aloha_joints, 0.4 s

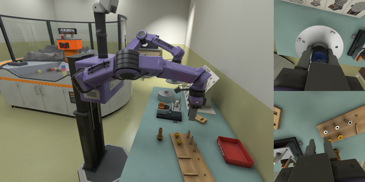R joints 119 21 49 71 -28 -89 60, 607 -165 128, 0 0 -100, 1 -100 0, 26. L joints 149 34 24 96 -20 -82 49, 521 282 180, 0 0 -100, 0 -100 0, 43. Torso joints 724. Base. Camera 466 -782 507, -22 89 -40, 97 24 2
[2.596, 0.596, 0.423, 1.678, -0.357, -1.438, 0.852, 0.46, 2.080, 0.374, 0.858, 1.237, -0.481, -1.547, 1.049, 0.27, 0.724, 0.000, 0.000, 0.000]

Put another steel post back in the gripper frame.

[2.598, 0.596, 0.423, 1.679, -0.356, -1.439, 0.853, 0.35, 2.001, 0.523, 0.823, 1.168, -0.561, -1.518, 0.855, 0.27, 0.725, 0.000, 0.000, 0.000]
